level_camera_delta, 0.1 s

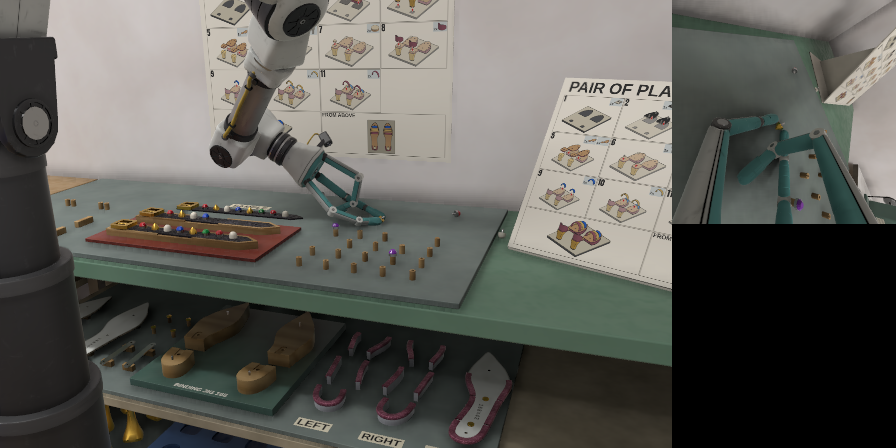R 71 335 1123, 81 53 -24, 1 -43 -90, 39, tips 0 -17 200, -38 -22 123, -15 9 200. Base. Camera 361, -1 30 95, 100 3 0

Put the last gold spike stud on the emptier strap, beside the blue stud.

R501500500500500500501t500500500i500500500m501499500 B500500500
